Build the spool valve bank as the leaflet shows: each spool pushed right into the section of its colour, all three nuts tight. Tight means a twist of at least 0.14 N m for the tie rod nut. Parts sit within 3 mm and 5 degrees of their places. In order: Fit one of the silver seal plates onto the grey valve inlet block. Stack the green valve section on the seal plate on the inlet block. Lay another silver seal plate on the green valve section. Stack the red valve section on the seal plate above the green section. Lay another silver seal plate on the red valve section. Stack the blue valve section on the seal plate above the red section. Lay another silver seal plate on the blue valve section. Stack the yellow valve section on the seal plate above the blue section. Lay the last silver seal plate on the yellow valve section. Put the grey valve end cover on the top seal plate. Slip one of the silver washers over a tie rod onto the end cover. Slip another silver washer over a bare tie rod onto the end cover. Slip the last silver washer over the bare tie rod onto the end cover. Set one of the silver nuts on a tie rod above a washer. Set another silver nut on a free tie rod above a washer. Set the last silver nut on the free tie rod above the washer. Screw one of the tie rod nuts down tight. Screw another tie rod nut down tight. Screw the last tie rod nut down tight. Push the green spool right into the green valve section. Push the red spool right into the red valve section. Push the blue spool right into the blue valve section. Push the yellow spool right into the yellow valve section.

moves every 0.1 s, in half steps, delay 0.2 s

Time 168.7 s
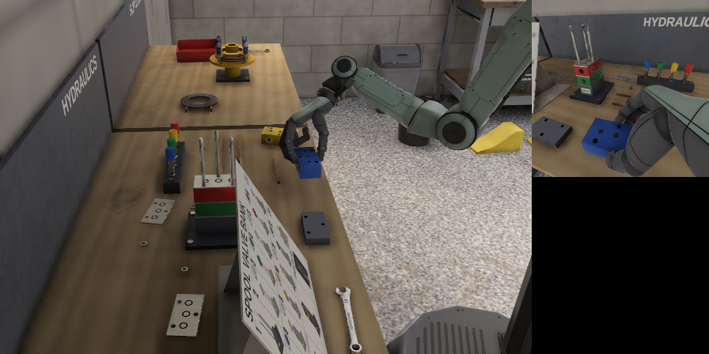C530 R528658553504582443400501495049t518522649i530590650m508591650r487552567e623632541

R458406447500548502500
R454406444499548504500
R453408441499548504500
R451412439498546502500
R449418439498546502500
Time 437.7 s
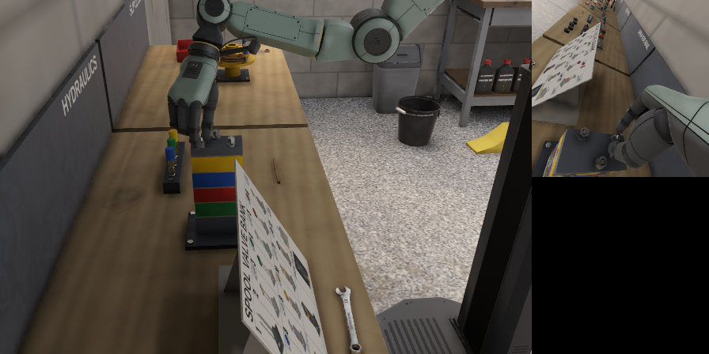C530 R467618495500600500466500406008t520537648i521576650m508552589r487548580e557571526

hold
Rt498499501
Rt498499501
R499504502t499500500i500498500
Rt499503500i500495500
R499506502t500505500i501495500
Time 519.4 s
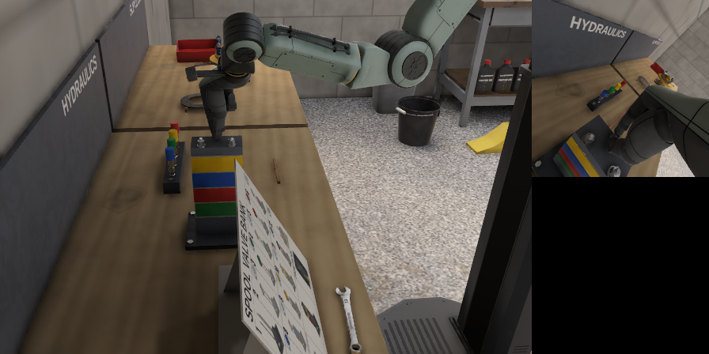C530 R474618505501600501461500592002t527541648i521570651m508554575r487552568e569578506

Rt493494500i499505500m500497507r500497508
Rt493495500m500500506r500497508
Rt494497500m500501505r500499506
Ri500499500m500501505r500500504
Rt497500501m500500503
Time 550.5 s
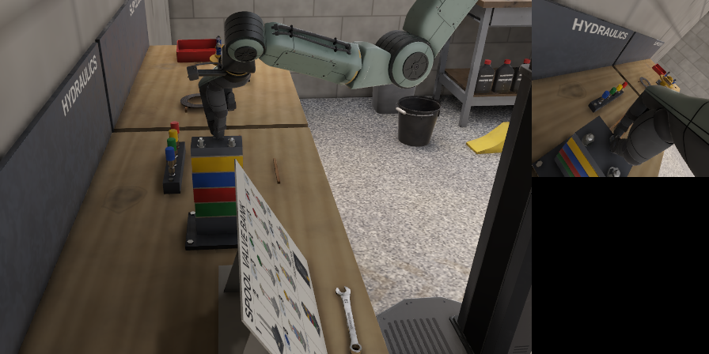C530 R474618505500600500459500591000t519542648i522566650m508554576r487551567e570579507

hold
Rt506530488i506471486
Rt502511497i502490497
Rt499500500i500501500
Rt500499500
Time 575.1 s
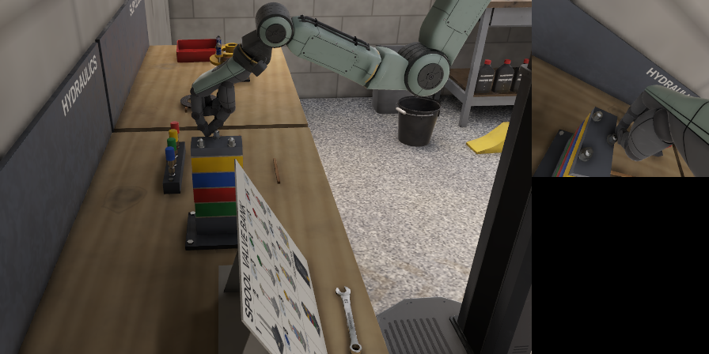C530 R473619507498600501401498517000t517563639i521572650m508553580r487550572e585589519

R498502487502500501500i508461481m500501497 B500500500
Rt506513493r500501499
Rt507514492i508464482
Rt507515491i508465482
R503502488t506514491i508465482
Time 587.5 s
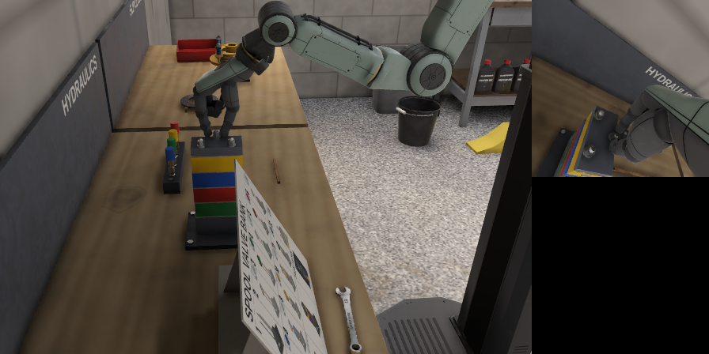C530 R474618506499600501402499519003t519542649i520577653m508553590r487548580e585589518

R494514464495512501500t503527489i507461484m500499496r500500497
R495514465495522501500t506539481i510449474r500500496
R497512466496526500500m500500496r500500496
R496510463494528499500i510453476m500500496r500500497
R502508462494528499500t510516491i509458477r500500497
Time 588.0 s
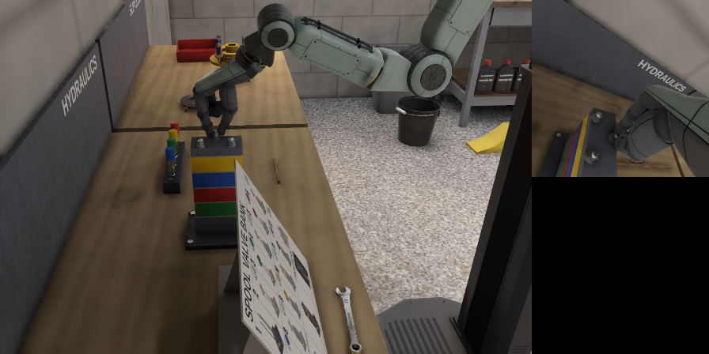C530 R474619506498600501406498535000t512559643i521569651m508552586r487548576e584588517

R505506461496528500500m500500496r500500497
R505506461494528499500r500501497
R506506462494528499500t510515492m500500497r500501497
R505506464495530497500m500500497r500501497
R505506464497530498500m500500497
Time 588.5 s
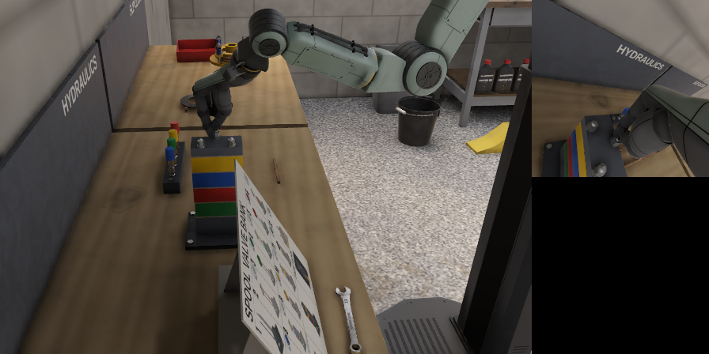C530 R473619506498600500422498563000t513566640i522565651m508555583r487549571e580586513

R506506466497530498500m500500497r500501498
R508506467497524498500
R508506470497512498500r500502499
R508506470i508461478m500499498
hold
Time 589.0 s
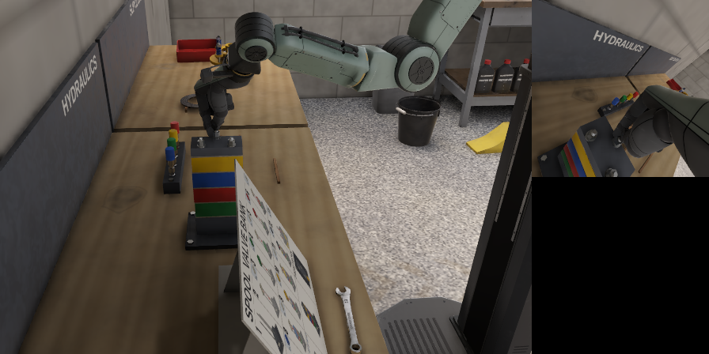C530 R473619505498600500443499582000t511567638i522565650m508558582r487550568e574582509

Rt512512494
Rt511512494
R508502470t510505498i506469484m500498500r500499502
R508498470t507488505i502489494m500497503r500498506
R508496470t504473509i499507499m500495506r500497511
Rt503470510i498510500m501497505
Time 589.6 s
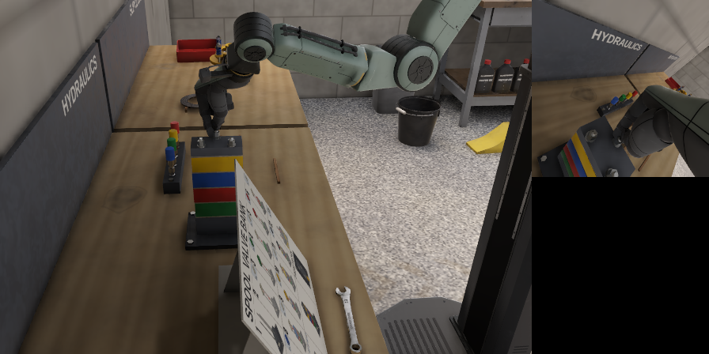C530 R473619505499600500443499582000t511567638i522565651m507558582r487551568e574582509

Rt507465511r500499506
Rt507462512m500500502
Rt513476506i500500499m500499501
R497506498t505498501i501495499
R501502505t502505499i501495499m500499501
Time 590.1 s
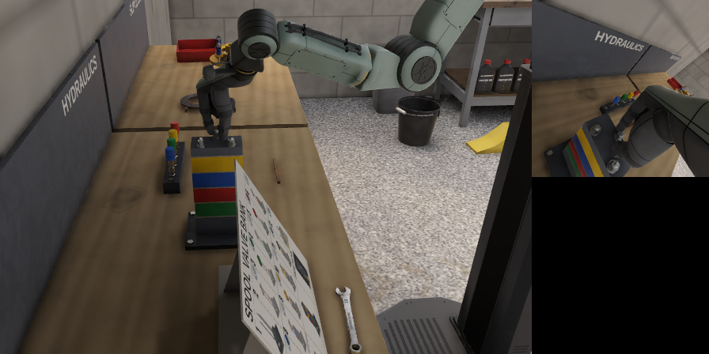C530 R474617501499600499442500581013t516535648i520580651m508554587r487548580e574582508

R504498505t498509498m500499501
R504488500
R502482497m500499501
R499486497t500501500
R501494498i500497499
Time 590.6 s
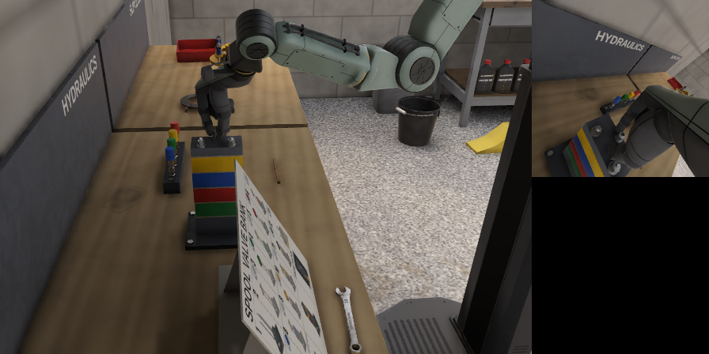C530 R474617502499600499442501582010t520536648i521577650m508553589r487548580e574582508

R501498498i499500500
R501500498
Ri500502500
Ri500501500
R499500502500494500500
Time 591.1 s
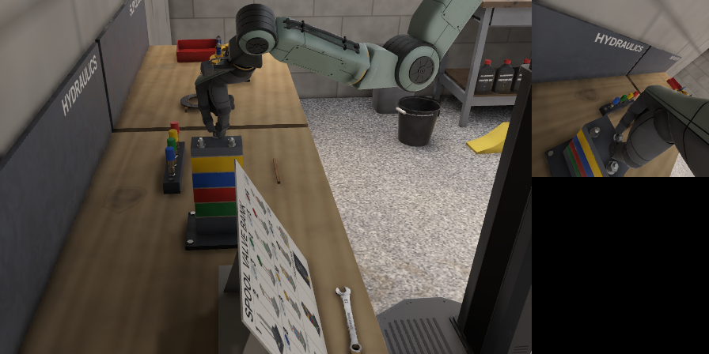C530 R474615501499600499442501582008t519537648i521575650m508552589r487548580e573581508

R500504507500476500500
R501508510500456500500
R500510512500438500500
R501512514502432501500
R500510512502442501500
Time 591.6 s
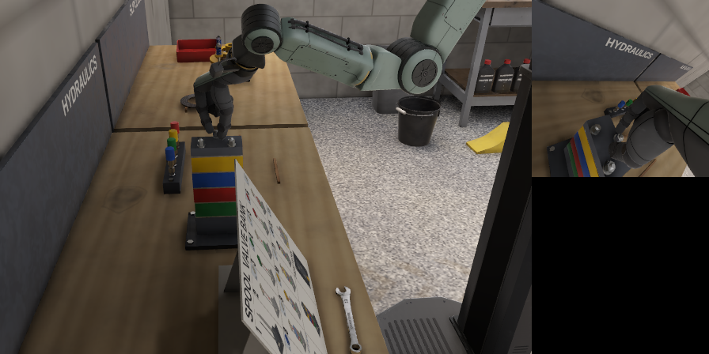C530 R474616502500600499428501570008t519537648i521576650m508552589r487548580e577584510

R499508509500458500500
R500504504499478502500
hold
hold
Rt500499500
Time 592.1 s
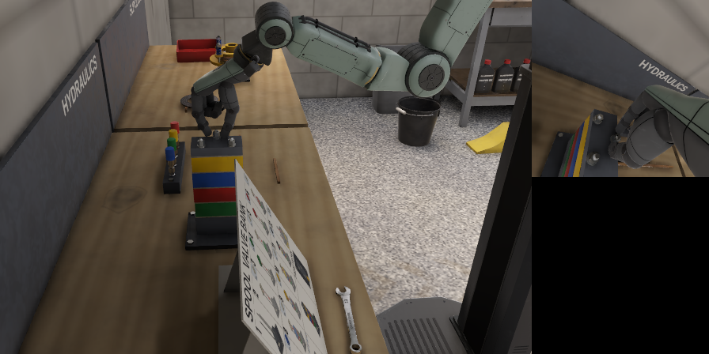C530 R474618505500600500405500531008t519537648i521575650m508552589r487548580e584588517

R501504498501500498500t500503500i500497500
Rt500504500i500496500
R501506498499502497500i500495500
Rt500504500i501495500
Rt500499500i501494500
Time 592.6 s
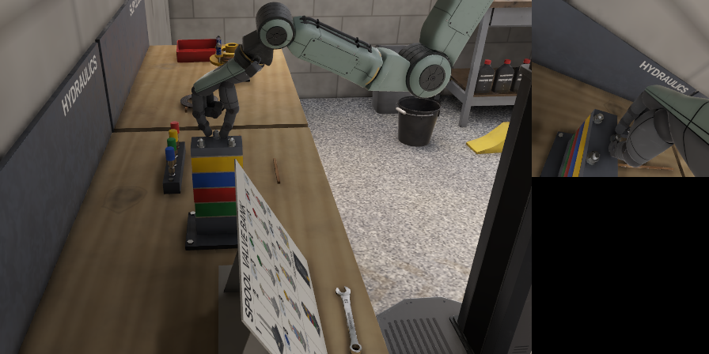C530 R474618505499600500405499530005t520539648i521574650m508552589r487548580e584588517

Ri501493500
Ri501492499
Ri501490499
Rt501509498i502486496m500500499r500500499
R504508498499506497500t502524492i505473488m500500497r500500497
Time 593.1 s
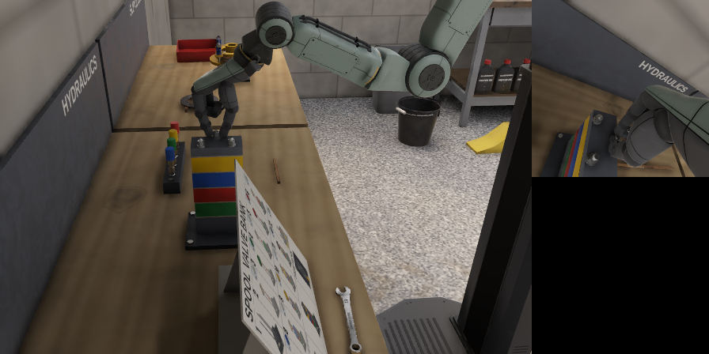C530 R474618505499600500405499531004t519539649i521571652m508552589r487548580e584588517

R504506498501520498500t504537484i508461479m500500496r500500496
R505506496501532498500t505540482i508460477m500500496r500500496
R505506496499536497500m500500496r500500496
R505506499499536497500t509539482m500500496r500500497
R505506499501536498500m500500496r500500497
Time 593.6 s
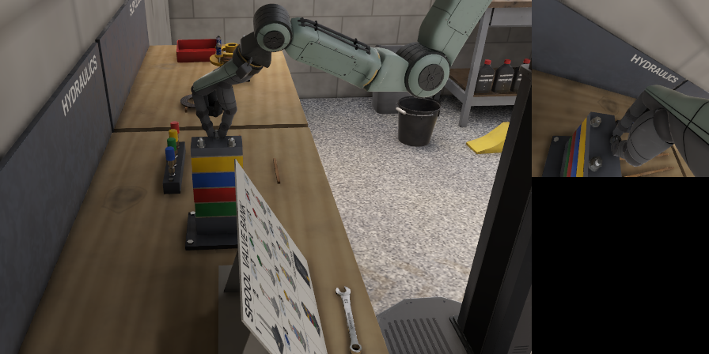C530 R473618505499600500411499546000t515542648i523566651m508552585r487548575e583588516

R507506500502536497500t513538482m500500496r500501497
R507506500500536496500
R507506500499536497500t516538483i507462479m500500497r500501497
R507506500499536497500
R507506500500536496500t517538482m500501498r500501498
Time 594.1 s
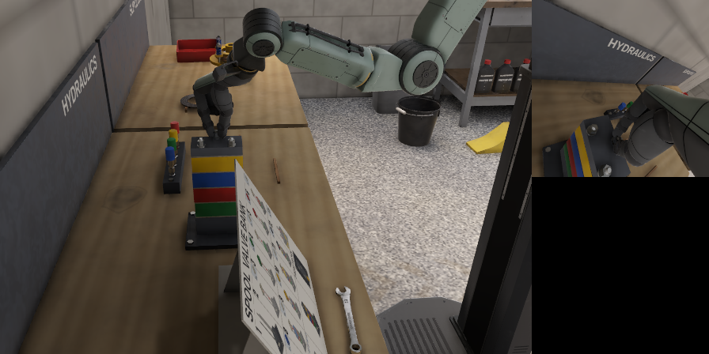C530 R473618505499600500431500573000t512543647i523565650m508552579r487549571e578584511

R506506497502536497500
R506506497502530497500i507463479m500501498r500502499
R506504497499516497500
hold
R504504498
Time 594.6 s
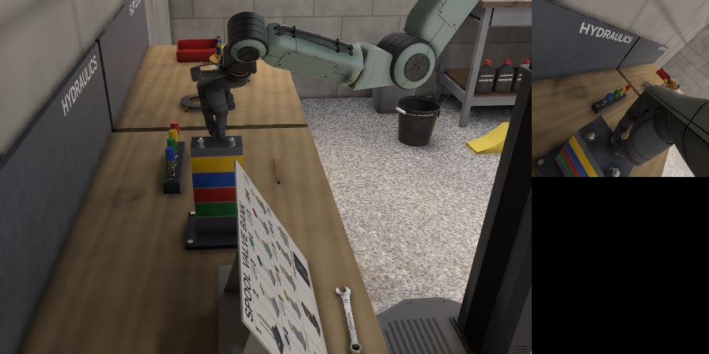C530 R474618505500600500455500589000t515542648i522566651m508554576r487551568e571580507

hold
R500500500500500500500
hold
R499500497
hold
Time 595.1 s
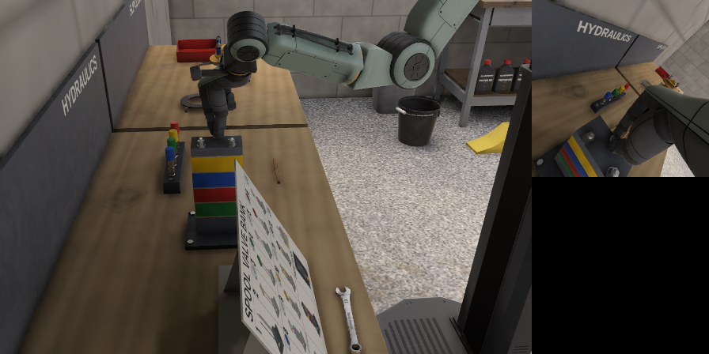C530 R474618505500600500455500589000t520542648i522567651m508554575r487552568e571580507

R500500500
hold
hold
hold
hold
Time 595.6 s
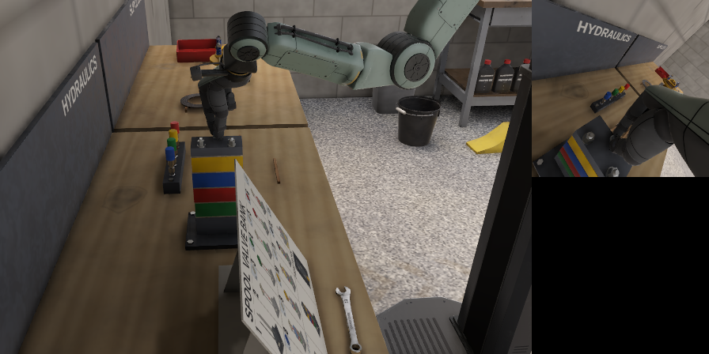C530 R474618505500600500455500590000t520542648i522567651m508554575r487552568e571580507

Rt505523492i504477491
Rt500502499i500498499
Rt500499500i500501500
hold
Rt501500500i500500499
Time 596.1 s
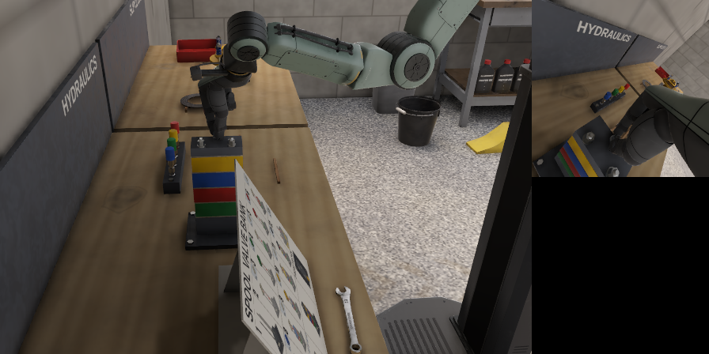C530 R474618505500600500455500590001t520541648i522568651m508554575r487552568e571580507

Rt501500500
Rt501496499i500504499
Rt500493500i499509500m500499506r500498505
Rt499494500i499508499m500499505r500497508
Rt499499501i499504500m500499509r500497508
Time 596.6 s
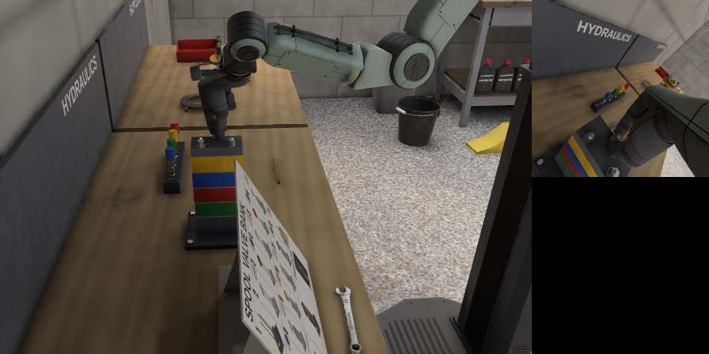C530 R474618505500600500456500590004t521538648i522570650m508554575r487552568e571580507

Rt499502500i500499500m500500504r500499506
Rt500503500m500500503r500500504
Rm500500503
Rt500501500
Rm500500503r500500501
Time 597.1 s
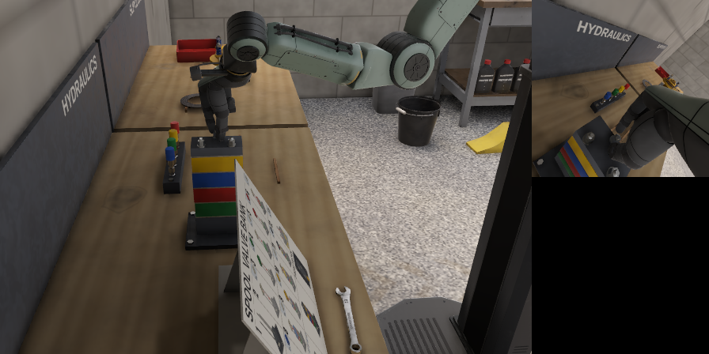C530 R474618505500600500456500590010t520536648i521576650m508552584r487548579e571580507

R500500500500492500500m500500503
R500498496501476498500
R502496497501458498500
R501496498500440500500
R500498500497428501500
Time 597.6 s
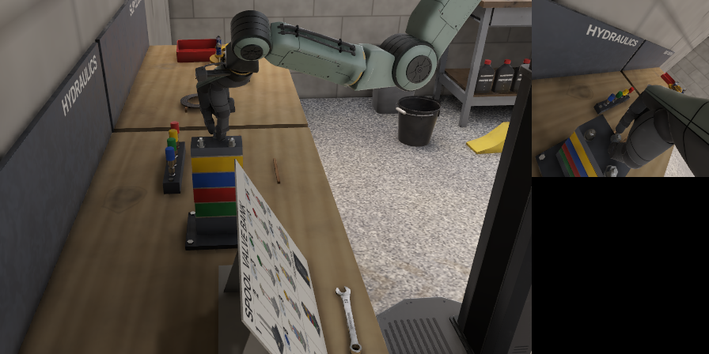C530 R474618505501600501444500583009t520536648i521576650m508552589r487548580e572581508

R502500501497424501500
R502500501499426502500
R500500500499430502500
R498500499497436501500
R498500499498446499500
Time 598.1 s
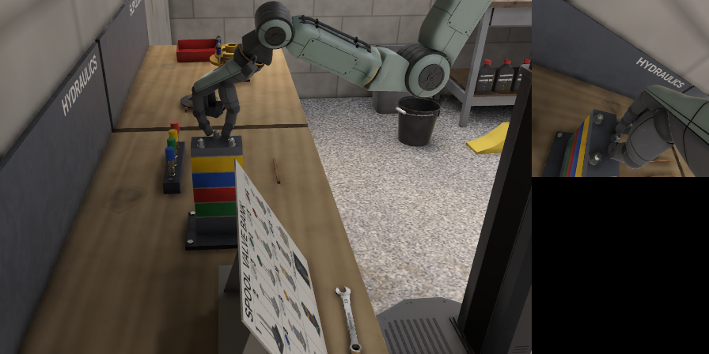C530 R474618505501600501404500530009t520536648i521576650m508552589r487548580e583588516

R499498502500460500500
R499498502499480502500
R500500500
hold
hold
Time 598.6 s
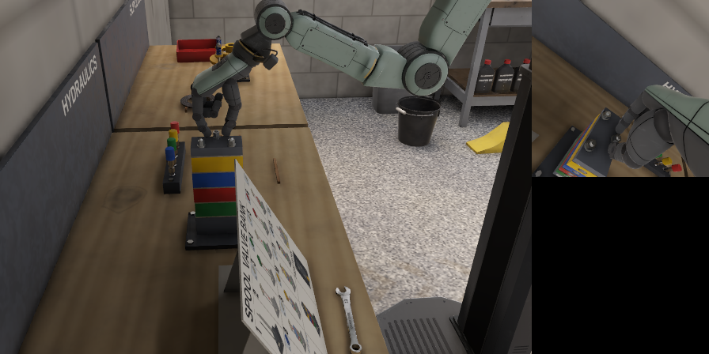C530 R474617505500600501400500493009t520536648i521576650m508552589r487548580e584589521

R499500502498500499500t500502500i500498500
R497500505
R489500514t500510497i501489497m500500498r500500498
R483500518t500501500i500499500m500500501r499500500
R489500491t500505499i501495499m499500500r500500499
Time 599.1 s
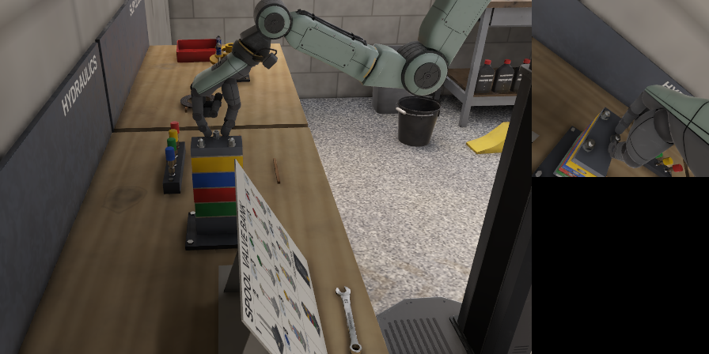C530 R474618505501600500400501493007t520537648i521574650m508552589r487548580e584589521

R499500462t502513496i502491497m500500497r500500497
R518502466t504518495i502487495
R529500487t505503500i499507502m500500502r500500502
R520500521t502496502i498514504
R503502546t500493502i498511503m500500503
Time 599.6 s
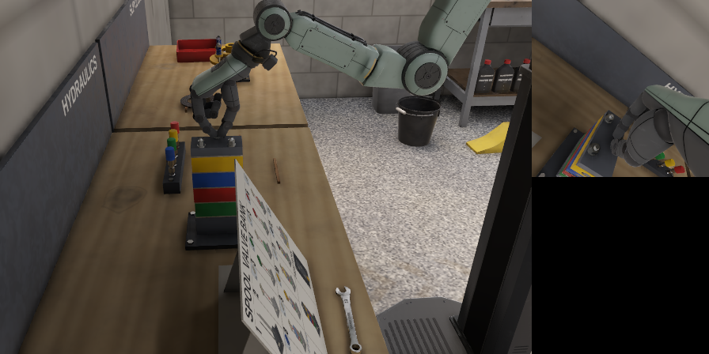C530 R475618502501600500400501493000t519546646i523561646m508552586r486548576e583588521

R482504543i498508502
R468506523i498500500
R478500482i500499500
R498498452i500498500
R522498459
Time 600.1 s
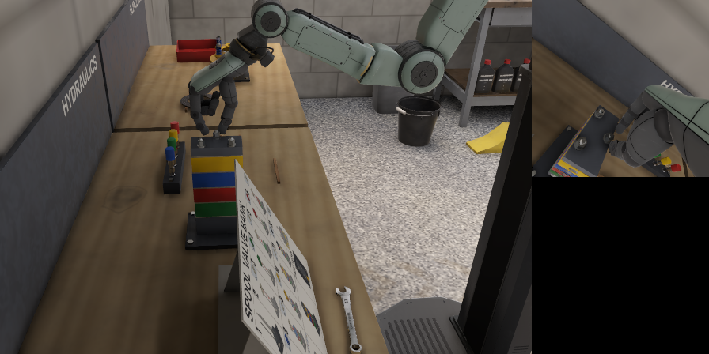C530 R471618508501600499400501493006t519539648i521576651m508552590r486548580e583588522

R532498484t505506500
R524502523t502503500
R502502548
R481502540
R470502512i501495499
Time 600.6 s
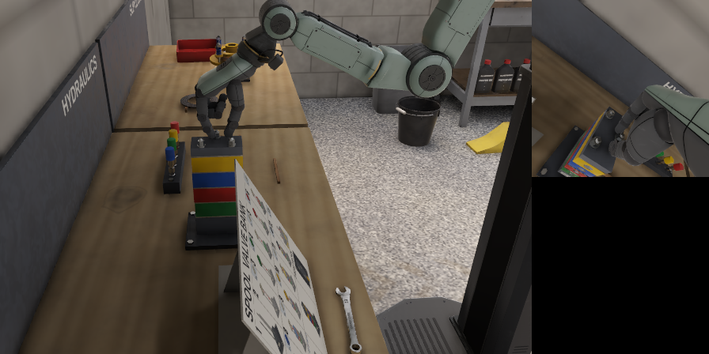C530 R476617504500600500400500493006t520540649i521577651m508552590r486548580e586589521

R479498473t500499500i500498499
R496498451
R520500463
R532498489t505506499i500501500
R522500525
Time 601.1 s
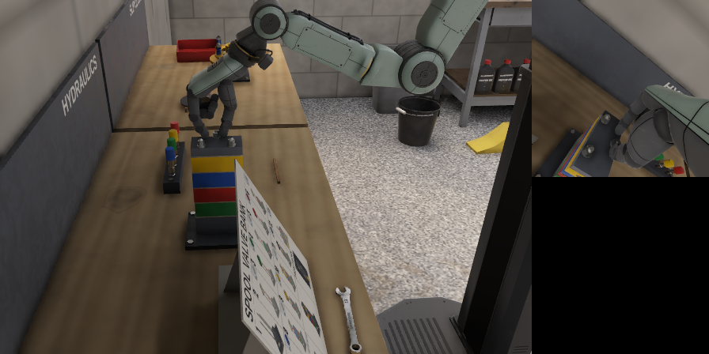C530 R472618503501600500400501493008t517535649i521572650m508552590r486548580e582588521

R503500546t500501500
R482502538
R471502510i500495499
R478500475i500498500
R497500454
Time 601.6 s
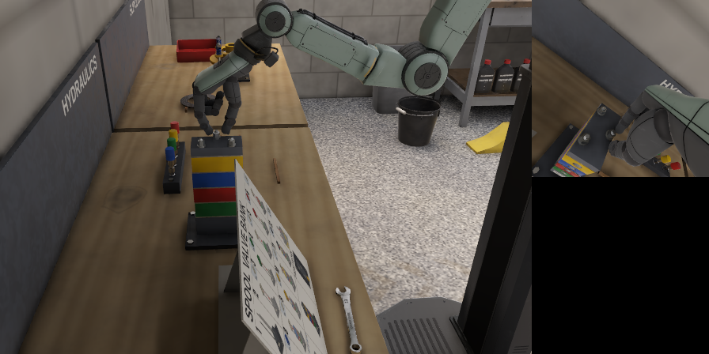C530 R473618508501600499400501493005t520539649i521574650m508552590r486548580e585589523

R520498463
R533498487t506505499
R522500525t502503499
R502500548t500501500
R479502539t499500500
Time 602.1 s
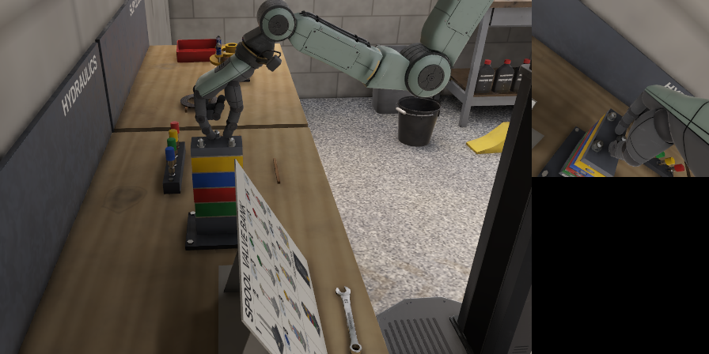C530 R476618502500600500400500493004t520539649i521573650m508552590r486548580e585589521

R470502512
R478498478
R497500454
R520500463
R532500489t506505500
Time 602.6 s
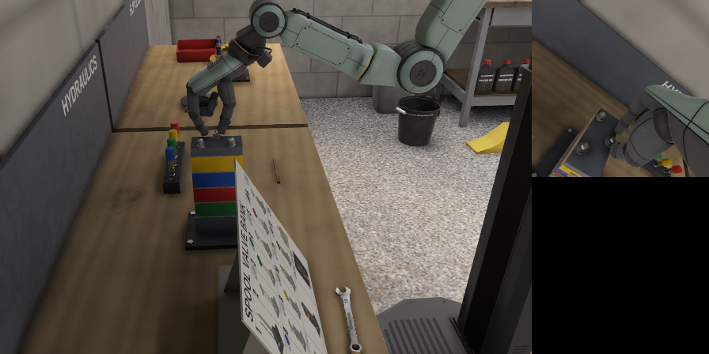C530 R471618507501600499400501493006t516537649i521573650m508552590r486548580e582588522

R522502525
R503500546t501501500
R481500540t499500500
R470502512
R478500475
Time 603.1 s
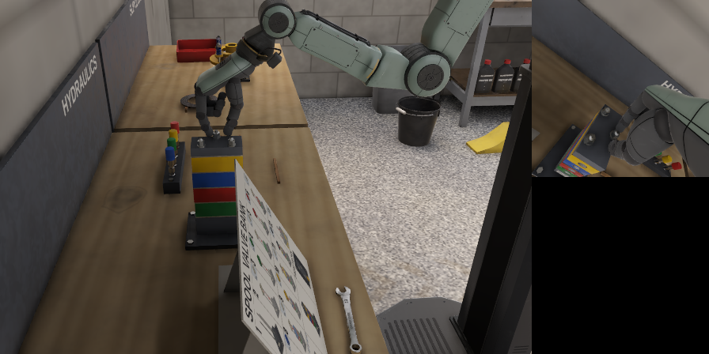C530 R475618507500600500400500493005t520540649i521576651m508552590r486548580e586589522

R498498452
R520498463
R532498484t506506499
R525502501t502503499
R508500502t501501500
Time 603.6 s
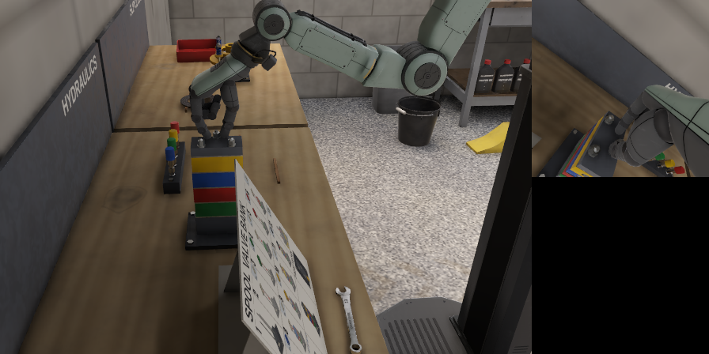C530 R474617502501600500400501493006t519538649i521573650m508552590r486548580e583588520

hold
hold
Ri500501500
hold
R501500505
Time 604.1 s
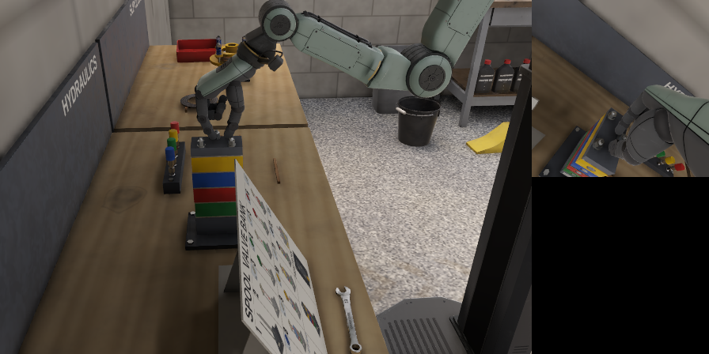C530 R476618502501600500400501493004t520540649i521573650m508552590r486548580e586589521

R499500525
R496500542
R490498529t499499500i499499500
R488496497i499494499
R491496488i500495499
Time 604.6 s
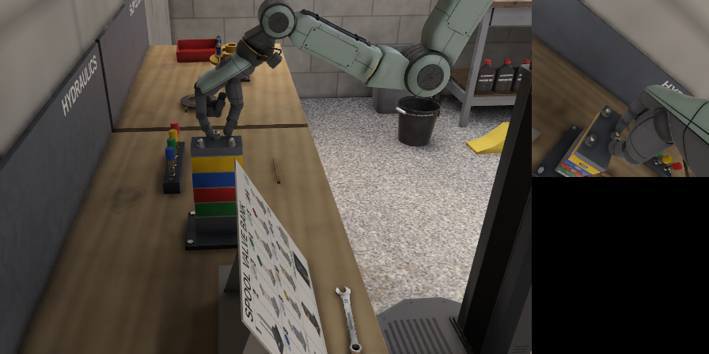C530 R475618506500600500400500493006t520540649i521578651m508552590r486548580e586589522

Ri500498500
hold
Ri500501500
R499498502500498500500
R499498502500480500500t500498500i500503500
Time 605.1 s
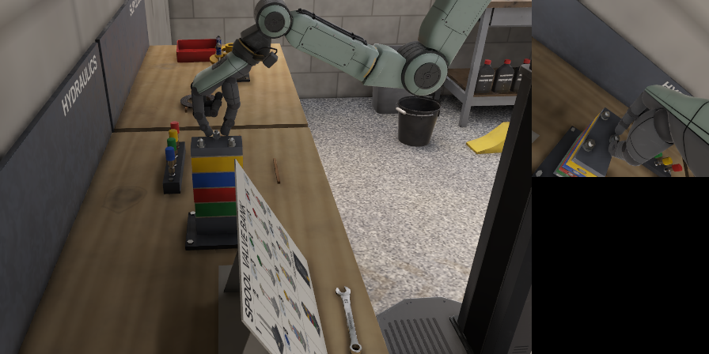C530 R474617505501600500400501493005t519539649i521573651m508552590r486548580e584589522

R500500500500460500500
R500502500500452500500
R500502500498454499500
R499504502497472501500
R499506502
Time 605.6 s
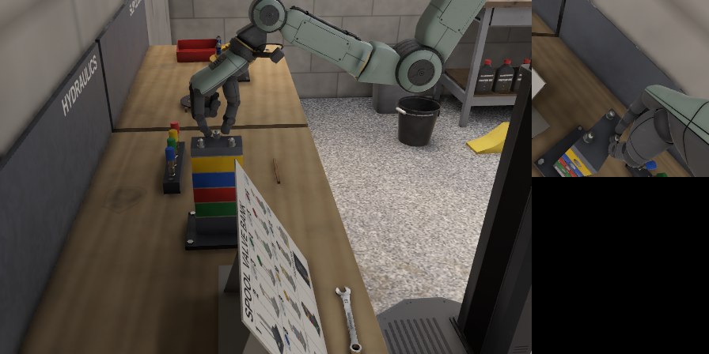C530 R474617505501600500407501464008t519537649i521575650m508552590r486548580e582588524

R501504498500498500500
R501502498
hold
hold
hold
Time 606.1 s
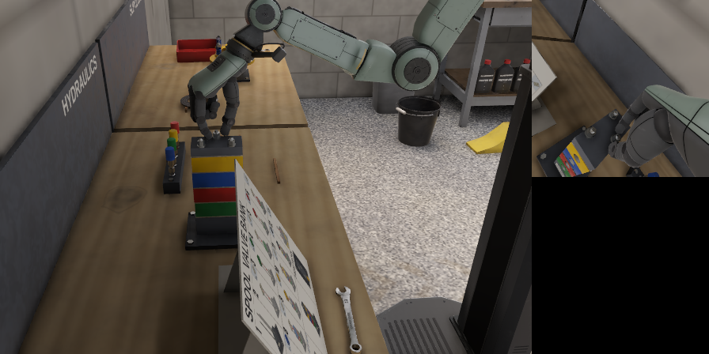C530 R474618505500600500410500456008t519537649i521575650m508552590r486548580e580587525

Rt501503500i500498500
Rt500507500i500495500
Ri500494500
Rt500506500i501494500
Rt500501500i501493500
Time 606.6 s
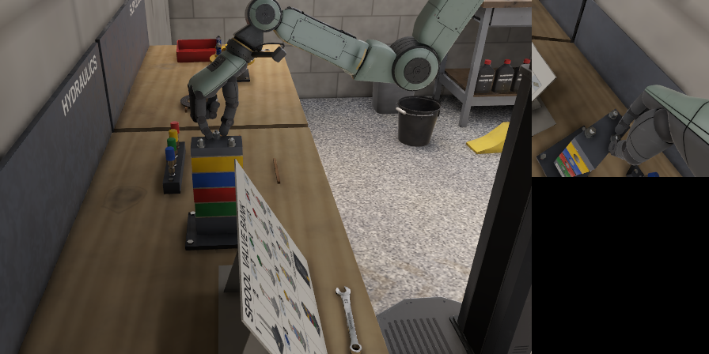C530 R474618505500600500410500456003t519541649i521573651m508552590r486548580e580587525

Rt500508497i501492497
Rt502523491i504478490m500500497r500500497
Rt504537483i507466482m500499496r500500496
Rt505540481i508463480
Rm500500496r500500497
